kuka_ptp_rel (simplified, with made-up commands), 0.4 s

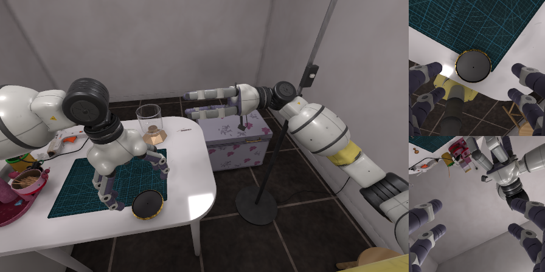R joints 46 38 -36 100 -51 56 61, 700 -70 349, 0 100 0, -87 0 50, 140, tips 30 -83 235, 29 82 235, -29 82 234, -29 -82 234. L joints 87 37 -82 119 -88 91 22, 553 146 140, 0 -10 -100, 50 -86 9, 141, tips 29 83 235, 29 -83 235, -29 -83 235, -29 83 234. Torso joints 567. Camera 153 -15 690, 73 -14 -66, -18 -98 0

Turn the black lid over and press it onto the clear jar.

R: GRIP(139.9)
L: PTP_REL {A1 -2.53, A2 -2.73, A3 -3.92, A4 -0.02, A5 -5.05, A6 0.47, A7 2.49}
L: GRIP(140.7)
